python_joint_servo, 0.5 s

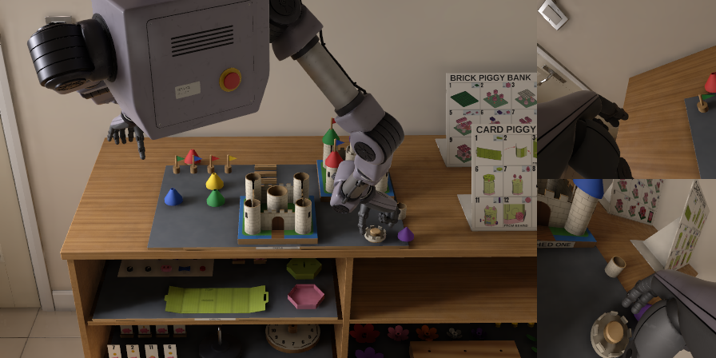R joints -40 26 76 -21 -47 124, 72 -570 54, 0 0 -100, -4 -100 0, 71, tips 15 4 124, 24 89 125, 5 90 125, -11 40 66, -27 38 59. L joints 53 -23 8 136 33 -135, 615 -95 184, 0 0 -100, -100 0 0, 96, tips 15 12 123, 26 -105 124, 5 -106 125, -16 -106 122, -40 -102 103. Torso joints 709. Base. Camera -1261 559 1251, 74 -43 -52, -51 -86 -1
right.servo_j([-0.704, 0.462, 1.334, -0.360, -0.827, 2.165])
right.gripper.move(0.071)
right.move_thumb(0.015, 0.004, 0.124)
right.move_index(0.024, 0.089, 0.125)
right.move_middle(0.005, 0.090, 0.125)
right.move_ring(-0.011, 0.040, 0.066)
right.move_little(-0.027, 0.038, 0.059)
left.servo_j([0.927, -0.408, 0.140, 2.378, 0.583, -2.349])
left.gripper.move(0.096)
left.move_thumb(0.015, 0.012, 0.123)
left.move_index(0.026, -0.105, 0.124)
left.move_middle(0.005, -0.106, 0.125)
left.move_ring(-0.016, -0.106, 0.122)
left.move_little(-0.040, -0.102, 0.103)
torso.move(0.709)
base.move(0.000, 0.000, 0.000)

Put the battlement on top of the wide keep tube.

right.servo_j([-0.600, 0.419, 1.188, -0.375, -0.801, 2.187])
right.move_ring(-0.012, 0.040, 0.065)
left.servo_j([0.928, -0.408, 0.139, 2.379, 0.583, -2.349])
